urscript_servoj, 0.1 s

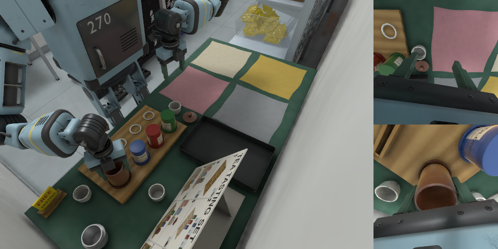R joints 18 44 -20 113 43 -100 60, 369 -347 67, 8 -3 -100, 50 87 1, 68. L joints 71 28 -81 127 68 -100 85, 285 79 164, 1 1 -100, 18 98 1, 75. Torso joints 519. Base. Camera 777 -453 729, -40 48 -78, 80 60 -4
servoj([0.3227, 0.7766, -0.3576, 1.9697, 0.7460, -1.7398, 1.0468]) # right
rq_move(98) # right
servoj([1.2379, 0.4923, -1.4210, 2.2092, 1.1949, -1.7511, 1.4758]) # left
rq_move(81) # left
set_torso([0.519])
set_base([0.000, 0.000, 0.0000])

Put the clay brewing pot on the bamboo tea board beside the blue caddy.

servoj([0.3206, 0.7751, -0.3595, 1.9655, 0.7422, -1.7348, 1.0452]) # right
rq_move(112) # right
